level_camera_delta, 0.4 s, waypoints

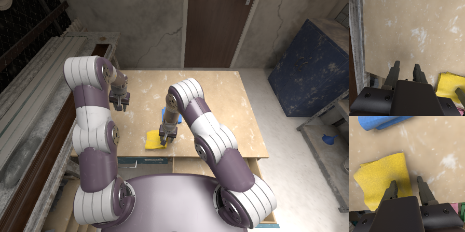R -46 810 395, -13 99 0, 99 13 -9, 49. L -301 660 514, -26 96 6, 97 26 1, 35. Base. Head 0 55. Camera 1650, 0 82 57, 100 0 0

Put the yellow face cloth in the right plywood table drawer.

R494502501501500504487 L500500500500500500500 B500500500 E499500
